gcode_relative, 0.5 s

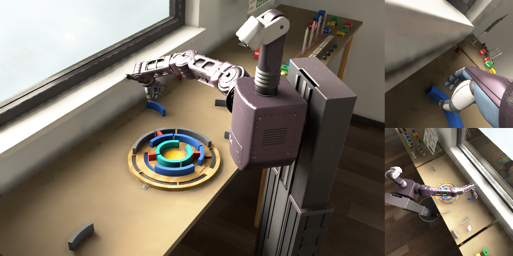R 259 -719 855, 0 1 -100, -64 -77 -1, 28, tips 12 19 104, 20 60 105, 5 59 105, -8 34 55, -18 33 50. Base. Camera 483 946 1847, -20 -80 -56, -98 22 3

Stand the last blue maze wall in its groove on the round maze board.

G91 G1 X-1.0 Y-0.5 Z-0.1 A0.0 B0.0 C0.0 S28.2
